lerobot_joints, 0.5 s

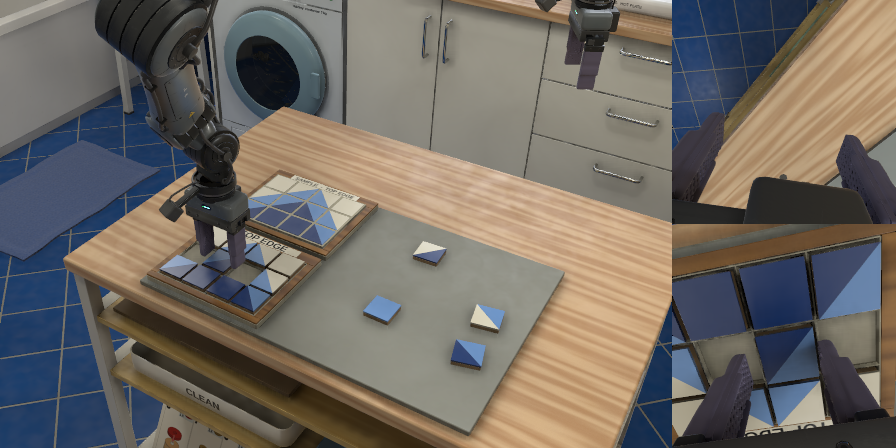R joints -48 34 -61 89 34 -33 -18, -170 -196 50, 0 0 -100, -87 49 0, 54. L joints 7 -3 -18 95 -1 -102 19, 451 106 253, 0 0 -100, 0 -100 0, 94. Torso joints 756. Base. Camera 58 -1202 849, -3 81 -59, 100 4 0
{"right_j1.pos": -47.7, "right_j2.pos": 33.7, "right_j3.pos": -61.1, "right_j4.pos": 89.0, "right_j5.pos": 33.9, "right_j6.pos": -33.2, "right_j7.pos": -17.6, "right_grip.pos": 58, "left_j1.pos": 7.0, "left_j2.pos": -2.5, "left_j3.pos": -18.5, "left_j4.pos": 94.6, "left_j5.pos": -0.6, "left_j6.pos": -102.0, "left_j7.pos": 19.3, "left_grip.pos": 100, "t1.pos": 755.8, "forward.pos": 0.0, "left.pos": 0.0, "turn_left.pos": 0.0}

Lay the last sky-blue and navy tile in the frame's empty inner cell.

{"right_j1.pos": -43.8, "right_j2.pos": 44.7, "right_j3.pos": -53.5, "right_j4.pos": 101.7, "right_j5.pos": 20.2, "right_j6.pos": -41.8, "right_j7.pos": -14.1, "right_grip.pos": 64, "left_j1.pos": 7.0, "left_j2.pos": -2.5, "left_j3.pos": -18.5, "left_j4.pos": 94.6, "left_j5.pos": -0.6, "left_j6.pos": -102.0, "left_j7.pos": 19.3, "left_grip.pos": 100, "t1.pos": 755.8, "forward.pos": -0.1, "left.pos": 0.0, "turn_left.pos": 0.0}
